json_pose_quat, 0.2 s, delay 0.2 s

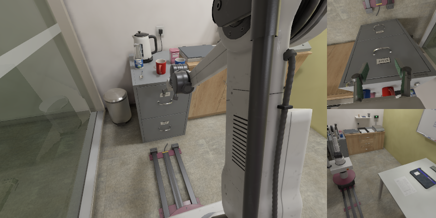R 761 -42 331, 50 0 -87, 1 100 0, 75. Base. Head -14 42. Camera 61 180 856, 72 -18 -67, -24 -97 0
{"arm": {"position": [0.761, -0.042, 0.331], "rotation": [0.257, 0.004, 0.966, -0.001], "gripper": 0.075}, "base": [0.000, 0.000, 0.000], "head": [-0.245, 0.734]}

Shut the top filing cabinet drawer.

{"done": true}
